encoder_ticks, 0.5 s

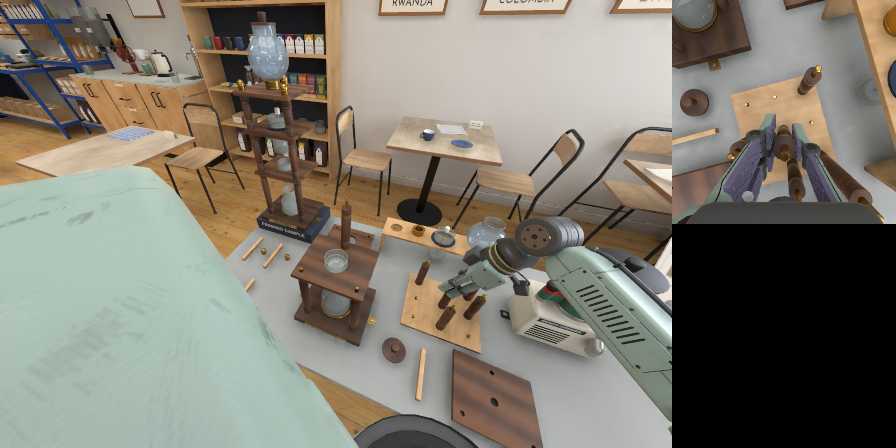R joints 54 85 -80 116 102 -86 -39, 652 101 113, -6 34 -94, 98 18 0, 20. Torso joints 621. Base. Head 48 42. Camera 213 62 617, 50 55 -67, 74 -67 0
2667,3015,1140,3363,3213,1072,1608,20,621,0,0,2048,2591,2524

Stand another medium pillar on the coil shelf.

2613,3084,1239,3389,3330,1020,1621,14,617,0,0,2048,2589,2524
